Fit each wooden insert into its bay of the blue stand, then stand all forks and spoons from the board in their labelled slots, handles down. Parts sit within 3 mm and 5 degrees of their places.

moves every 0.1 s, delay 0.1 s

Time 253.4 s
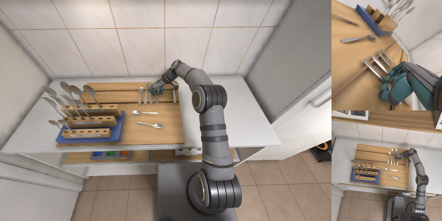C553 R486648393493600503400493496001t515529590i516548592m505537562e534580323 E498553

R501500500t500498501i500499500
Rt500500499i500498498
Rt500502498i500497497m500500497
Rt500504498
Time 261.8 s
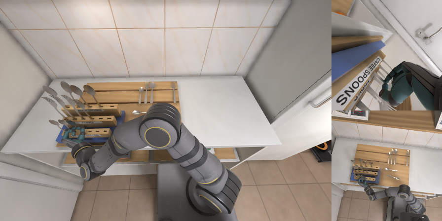C553 R405624323484501599401497484000t514530589i516545591m506537556e498570293 E498553

hold
Rt502502500i501497498m500501499
hold
hold
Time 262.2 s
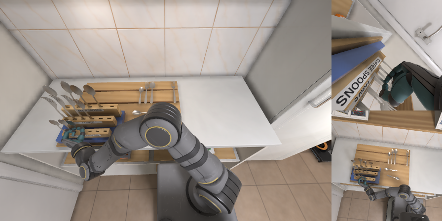C553 R405624323484503599401497484000t514530589i516545591m506537555e498570293 E498553

R502500501
hold
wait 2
R502500501
hold
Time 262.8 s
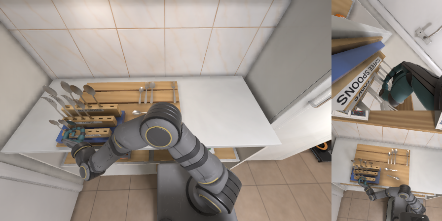C553 R406624323484503599401497484000t515530590i516545591m505538555e498570293 E498553

hold
hold
Ri500497499
Rt500501500i500499500
Rt500499500i500501500
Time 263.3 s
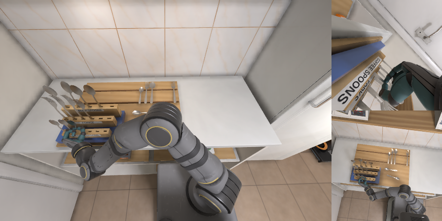C553 R406624323484503599401497484000t515530590i516545592m505538555e498569293 E498553

R501500501i500502500
Rt500497500i500502500
Rt500497500i500503500
Ri499505500m500499504
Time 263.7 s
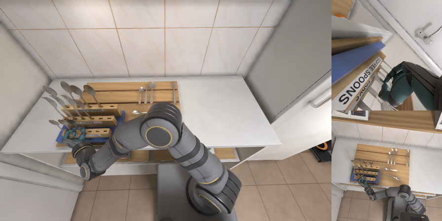C553 R406624323484503599401497484001t515529590i516547592m505538555e498569293 E498553

hold
Rm500500505
Rt500500501m500500504
hold
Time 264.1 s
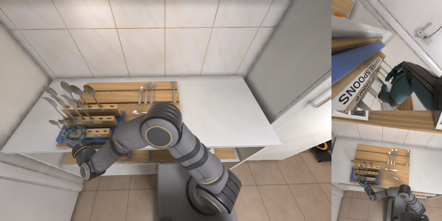C553 R406624323484503599401497484005t515527590i515551592m506537560e498569293 E498553

hold
Rm500500501
hold
R501500499t500499500i500502500
R501500496
R501500490
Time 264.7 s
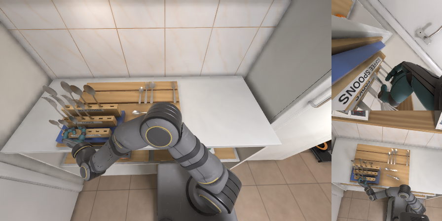C553 R406624323484503599401497484005t515527591i515552592m506537562e498569293 E498553

R502499482
R509498479497499500500
R520496479493498500500
R534493494487497501500
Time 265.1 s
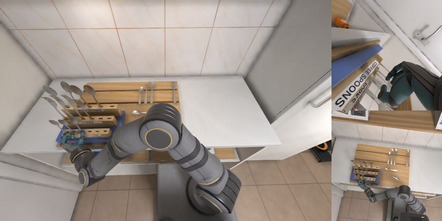C553 R407624318484505599401497484006t515526591i515553592m506537562e498569292 E498553

R545490514482496501500
R550489536478496501500
R550489550476498500500
R546490558475500499500
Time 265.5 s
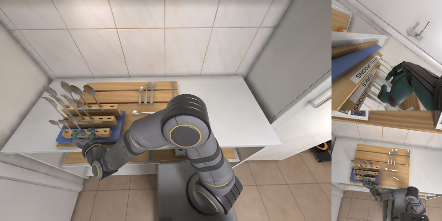C553 R419622322479522595402492480006t515526591i515553592m506537562e510559290 E498553

R542490563475502498500
R538490567475503498500
R535491569475504498500
R533493571475505497500
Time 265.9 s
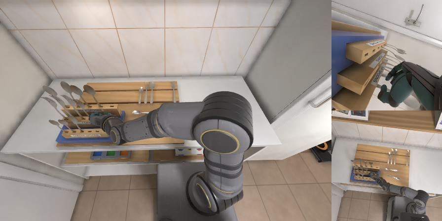C553 R431620340480546586402489484006t515526591i515553592m506537562e525552284 E498553

R532495572475506496500
R532497572475506496500
R533500571475506495500
R535504569475505495500e502517537
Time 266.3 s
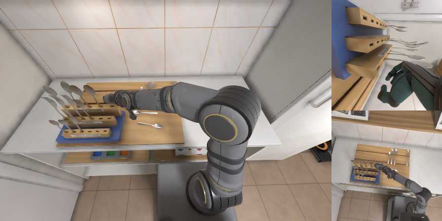C553 R440619362487568572401490492006t515526591i515553592m506537562e529553289 E498553

R538508567475504495500e499521540
R542513563475503496500
R545517559475501496500
R549522554475500496500
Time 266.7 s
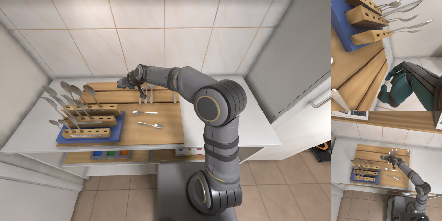C553 R452622381494585552400494499006t515526591i515553592m506537562e530559301 E498553

R551526550475499497500
R552531544474498497500
R551535539474497498500
R544539530476497498500
